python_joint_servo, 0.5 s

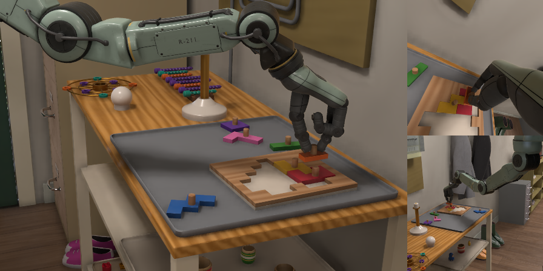R joints 43 52 48 9 -65 -15, 696 -516 80, 0 0 -100, 87 -49 0, 2, tips 19 40 149, 21 69 150, 8 53 86, -13 48 77. Torso joints 547. Camera -84 -1263 478, 54 77 -34, 82 -57 1
arm.servo_j([0.758, 0.914, 0.843, 0.159, -1.129, -0.263])
arm.gripper.move(0.002)
arm.move_thumb(0.019, 0.040, 0.149)
arm.move_index(0.021, 0.069, 0.150)
arm.move_middle(0.008, 0.053, 0.086)
arm.move_ring(-0.013, 0.048, 0.077)
torso.move(0.547)

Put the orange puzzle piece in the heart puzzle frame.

arm.servo_j([0.840, 0.986, 0.681, 0.275, -1.079, -0.456])
arm.gripper.move(0.000)
arm.move_thumb(0.019, 0.042, 0.148)
arm.move_index(0.021, 0.066, 0.149)
